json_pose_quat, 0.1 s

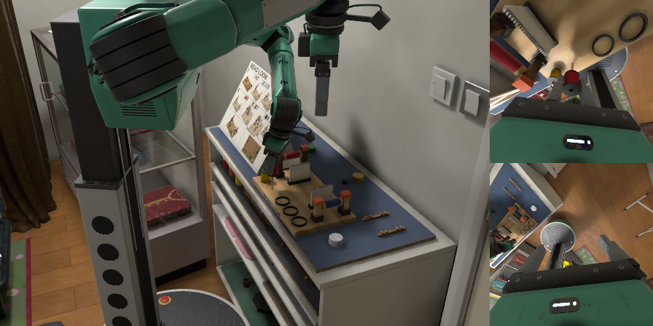R 467 -306 559, 0 0 -100, 0 -100 0, 110. L 329 200 110, -19 5 -98, -27 -96 0, 30. Base. Camera 460 -1191 911, -13 86 -49, 99 14 -2
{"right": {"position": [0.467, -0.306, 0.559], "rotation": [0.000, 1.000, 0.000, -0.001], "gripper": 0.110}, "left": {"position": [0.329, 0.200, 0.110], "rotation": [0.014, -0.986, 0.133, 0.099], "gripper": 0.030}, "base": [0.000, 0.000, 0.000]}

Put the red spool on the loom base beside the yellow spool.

{"left": {"position": [0.329, 0.201, 0.105], "gripper": 0.020}}
